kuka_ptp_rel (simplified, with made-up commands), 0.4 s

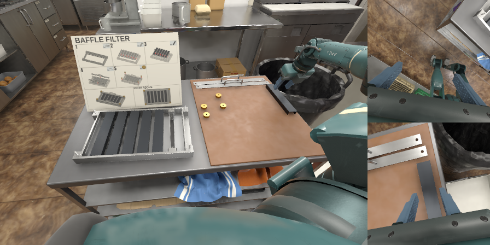R joints 91 77 -112 42 -69 56 -15, 427 -746 70, 31 -14 -94, -41 -91 0, 46. L joints 101 70 -79 127 -74 105 -121, 337 278 239, 0 1 -100, 0 -100 -1, 110. Torso joints 414. Base. Head -30 46. Camera 100 -40 493, 60 -35 -72, -50 -87 0

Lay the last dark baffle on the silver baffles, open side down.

R: PTP_REL {A1 -5.60, A2 1.60, A3 -0.78, A4 3.72, A5 2.85, A6 -6.21, A7 0.71}
L: PTP_REL {A1 -0.05, A2 -0.01, A3 -0.04, A4 -0.10, A5 -0.06, A6 -0.03, A7 -0.09}
